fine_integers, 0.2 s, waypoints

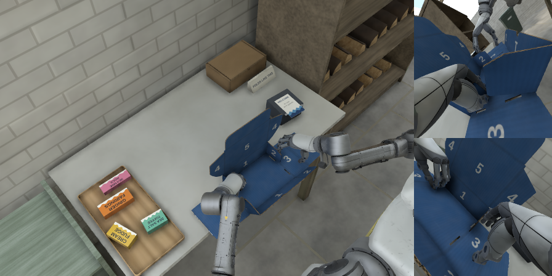R 545 -153 852, 23 6 -97, 93 27 24, 75, tips 11 6 134, 25 97 135, 6 97 135, -11 97 131. L 592 96 817, 19 -27 -94, -19 93 -31, 0, tips 18 -48 131, 25 -63 136, 6 -62 133, -11 -58 131. Base. Camera 81 634 2173, 46 -37 -81, -67 -74 -4
54455,-15347,85214,17920,23823,2862,7453,1126,588,13398,2457,9655,13525,644,9668,13537,-1121,9731,13135,59228,9554,81723,-3332,29285,-4411,0,1849,-4846,13088,2479,-6294,13565,597,-6213,13336,-1109,-5836,13121,0,0,0

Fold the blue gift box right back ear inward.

54716,-11064,84857,18586,22793,3224,7464,1106,564,13395,2470,9619,13540,638,9736,13545,-1122,9668,13136,59201,9435,80856,-3334,29336,-4437,0,1792,-5540,12864,2314,-5142,13153,598,-6163,13316,-1106,-5564,13049,-8,5,-2
